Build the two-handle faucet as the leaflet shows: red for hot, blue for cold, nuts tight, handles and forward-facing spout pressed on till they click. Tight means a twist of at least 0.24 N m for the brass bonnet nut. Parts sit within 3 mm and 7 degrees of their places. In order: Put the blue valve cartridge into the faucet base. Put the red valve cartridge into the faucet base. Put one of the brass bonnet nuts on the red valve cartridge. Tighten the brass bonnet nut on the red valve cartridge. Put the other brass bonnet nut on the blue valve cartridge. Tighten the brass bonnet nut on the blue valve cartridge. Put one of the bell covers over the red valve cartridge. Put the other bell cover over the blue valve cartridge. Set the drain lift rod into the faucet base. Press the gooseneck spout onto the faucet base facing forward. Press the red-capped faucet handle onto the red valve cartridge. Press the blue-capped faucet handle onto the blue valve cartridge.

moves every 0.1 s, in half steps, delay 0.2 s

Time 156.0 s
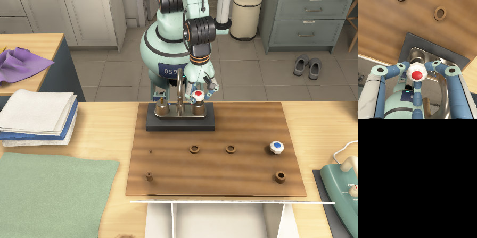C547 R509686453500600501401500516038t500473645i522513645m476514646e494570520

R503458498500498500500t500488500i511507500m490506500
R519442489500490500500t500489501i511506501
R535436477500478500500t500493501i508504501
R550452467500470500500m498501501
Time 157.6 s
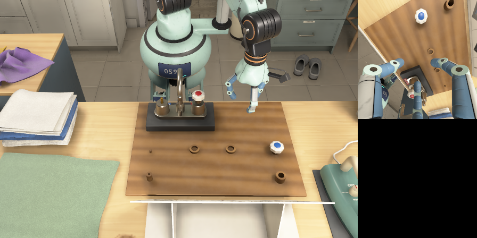C547 R548670428499600501421500439065t500460647i534520647m465520646e513586502

R561530462499464498500
R560552463499464498500
R553572465499468498500
R540584474500476500500
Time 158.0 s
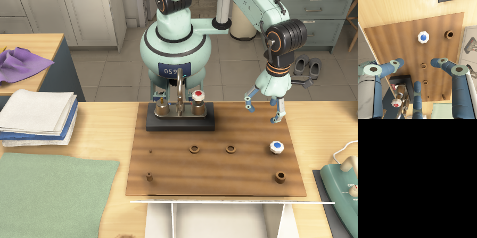C547 R562674420500600500442500419065t500460647i535520647m465520646e522600494

R526582484500484500500
R516566491499490498500
R508546494499494498500
R503524498
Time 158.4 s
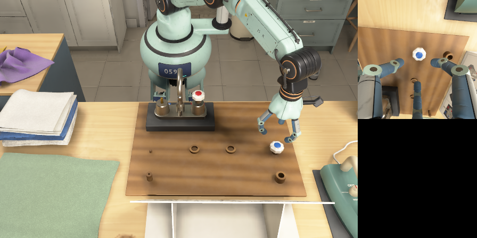C547 R570692415499600501456500410065t500460647i535520647m465520646e528613488

R502508499
hold
hold
R503516500
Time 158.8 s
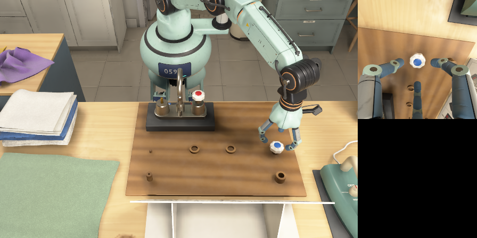C547 R571696414500600501458500409065t500460647i535520647m465520646e528615487

R506534501
R504540499
R502534499
R500532500
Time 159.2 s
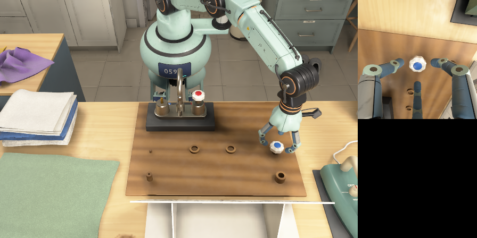C547 R571703414500600501458500409065t500460647i535520647m465520646e529618486

R500528500
R500516500
hold
hold
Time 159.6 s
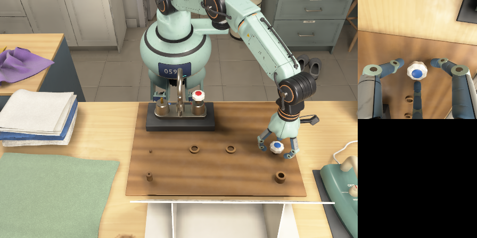C547 R571708414500600501458500409065t500460647i535520647m465520646e529620486

Rt500506500i495497500m505497500
Rt500512500i490494500m510494500
Rt500512500i490494500m510494500
Ri491494500m510494500
Rt500505500i496497500m504498500
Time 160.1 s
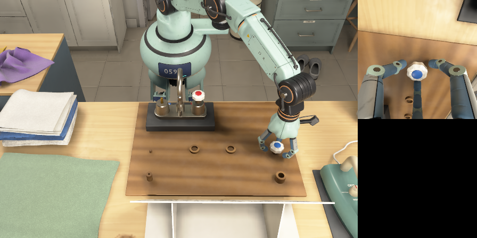C547 R572707414500600500458500409043t500471647i526515647m474515646e529620486

Rt500501500i499499500m500499500
Rt500513495i484491493m514491494
Rt500524488i471483482m528483483
R500498500t500530484i465480476m535480477
R500480500t500528485i467481478m533481478
R500460500t500529484i466480476m535480476
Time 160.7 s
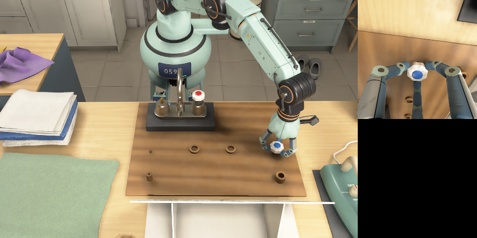C547 R572708414500600500458500409037t500474646i523513646m476514646e529620486

R500436500i465479475m535479475
R502418499t500529484m536478474
R500402500t500530484i464478474
R498394501500500500500
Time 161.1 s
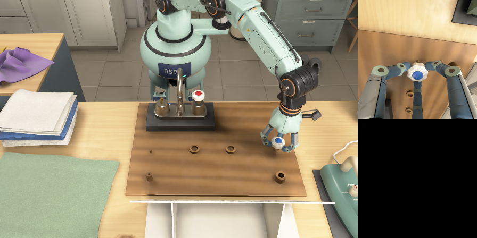C547 R572697414500600500458500409037t500475645i522514646m477514646e528615488

R491392504
R477398509
R454414518
R430434530
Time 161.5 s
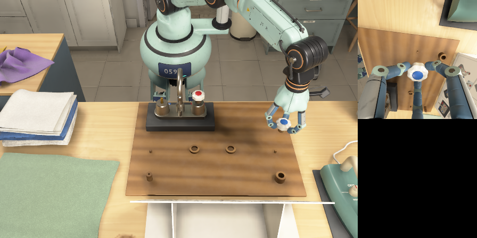C547 R570674415500600500458500409037t500475645i522514646m477514646e526607491

R410458539
R402480542
R401492543
R399496544
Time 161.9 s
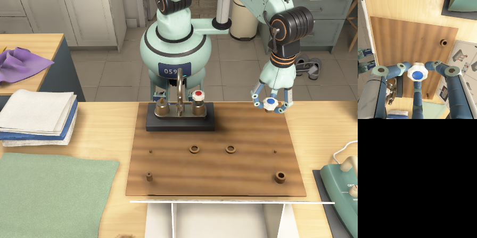C547 R554662422500600500458500409037t500475645i522514646m477514646e514588500

R399498544
R401498543
R400498541
R400498541
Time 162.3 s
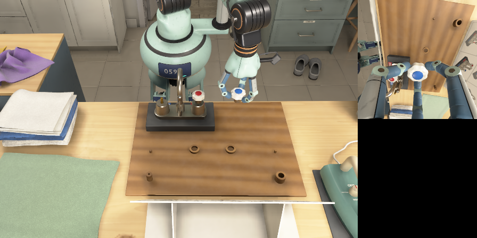C547 R532662431500600500458500409037t500475645i522514646m477514646e501576512

R401498543
R399500544
R401500543
R400500541
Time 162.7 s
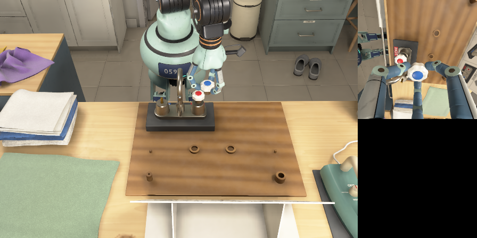C547 R510661441500600500458500409037t500475645i522514646m477514646e493569522

R402510542t500529485i465479475
R406522540
R424542531
R447558522500500500500
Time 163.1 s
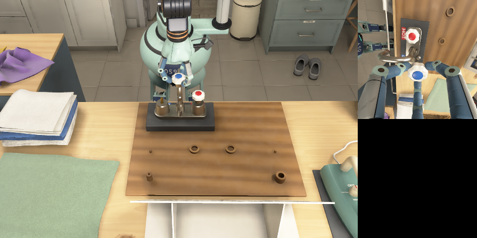C547 R488663450500600500458500409037t500475646i522514646m477514646e487565530

R472556512
R489544505501500502500
R500524503
hold
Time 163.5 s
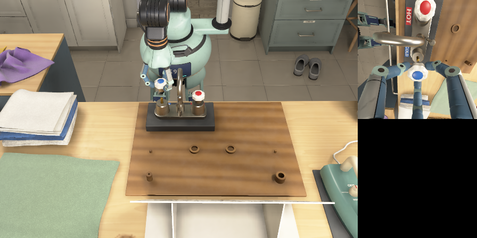C547 R478674454500600500458500409037t500475646i522514646m477514646e485566527

hold
hold
R499514496500502500500
R500528493501504502500
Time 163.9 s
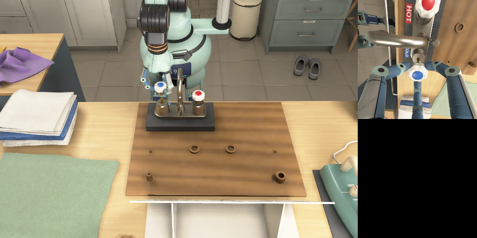C547 R478676455500600500458500409037t500475646i522514646m477514646e485567527

R499526496
R502518499
R501516502
R500520500
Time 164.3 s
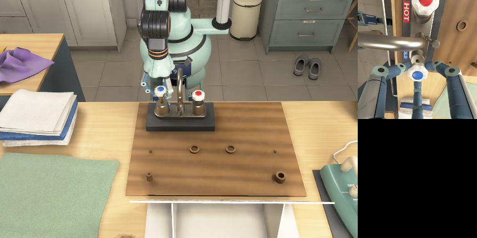C547 R478681453499600501456500410037t500475646i522514646m477514646e485568523

R500520500
R500516500
R500514500i464479474m536477473
R500512500
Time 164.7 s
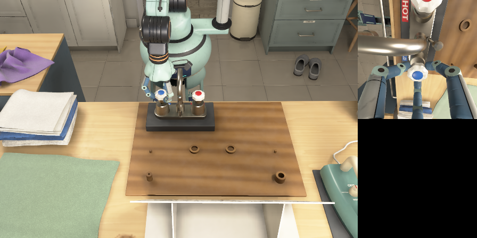C547 R478685454499600501456500410036t500475646i522514646m477514646e485569521

R500516500
R500520500
R500520500t500530483i464479474m536479474
hold
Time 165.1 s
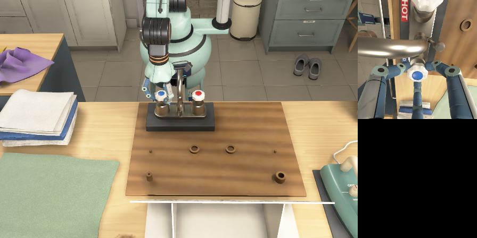C547 R478686454499600500456500410036t500474646i522513645m477514645e485569521

hold
R500512500
R500506500
R500500500
R500494500
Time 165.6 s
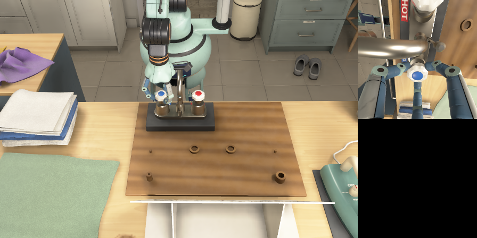C547 R478686454499600500456500410036t500474645i522513645m477514645e485569521

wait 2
Rt500524489i471483483m529483483
R500498500t500508497i489494496m511494496
Rt500499500i501500500m499500500
R500496500t500497500i502501500m498501500
R500480500t500496500i504502500m496502500
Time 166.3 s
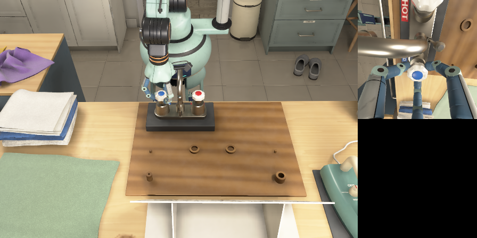C547 R478686454499600500456500410038t500473646i523514646m476514646e485569521

R500458500t500483500i515509500m485508500
R501436504496500501500t500483500i515508500
R500420507493500500500t500488500i511506500m490506500
R501408512488500501500m496502500
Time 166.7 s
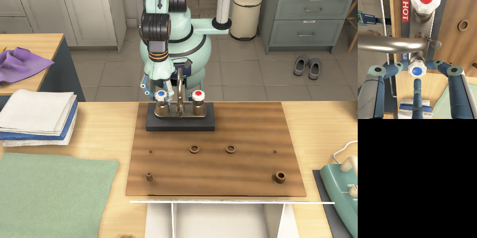C547 R478679454499600500456499410060t500462646i532519646m467519646e485567527

R500402517484500502500t500500501
R501412526477500502500
R503432535471500501500
R505454538467500501500
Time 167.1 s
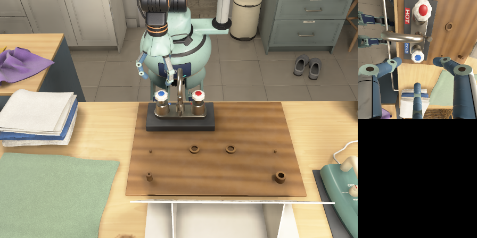C547 R478659457498599489456489411075t500455646i539523646m461523646e487561546

R503472539464500501500
R503486535467500501500
R502494530472500502500
R502500523478500501500
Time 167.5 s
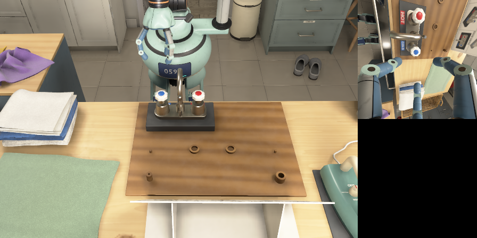C547 R479649465497592461457463418075t500455647i539523646m461523646e489559570

R502500516486500500500
R500500507493500500500
hold
hold
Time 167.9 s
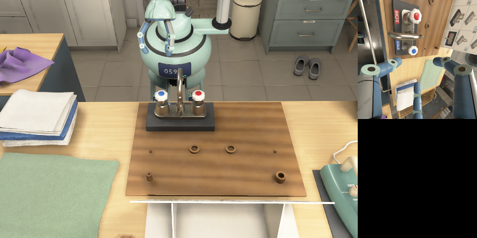C547 R479649469496587451457454422075t500455647i539523646m461523646e490561579

R500500500
hold
hold
hold
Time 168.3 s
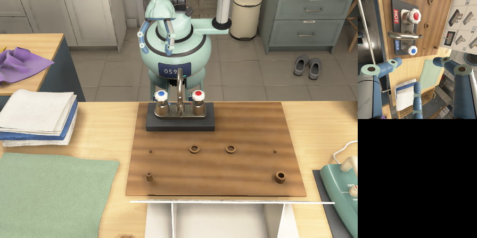C547 R479649469496587450457454423075t500455647i539523646m461523646e490561579

hold
hold
hold
hold
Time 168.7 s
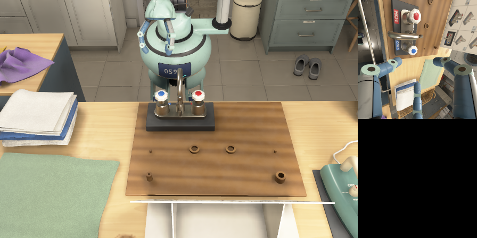C547 R479649469496587450457454423075t500455647i539523646m461523646e490561579

hold
hold
hold
hold
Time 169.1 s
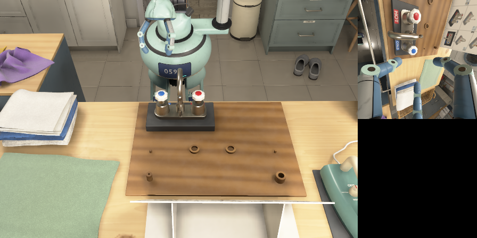C547 R479649469496587450457454423075t500455647i539523646m461523646e490561579

done
